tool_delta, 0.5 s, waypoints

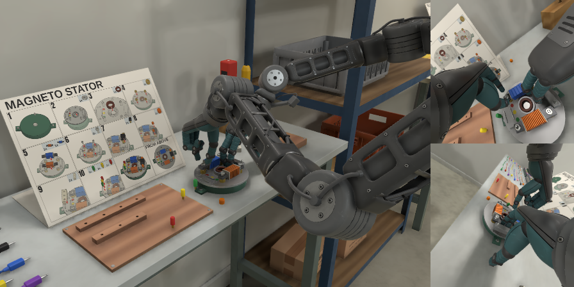R 77 491 995, -2 100 -1, -79 -2 -61, 86, tips 15 -4 125, 24 97 125, 6 97 125, -10 40 66. L -29 461 937, 0 100 0, 73 0 -68, 9, tips 15 -29 124, 15 -64 125, 6 -43 74, -10 -40 66. Base. Camera 529, 0 41 91, 100 -1 0

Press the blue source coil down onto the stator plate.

R501498506502501501499t500500500i501500500m500498501r500500500 L500500508500500501499t500500500i500500500m500500500r500500500 B500500500
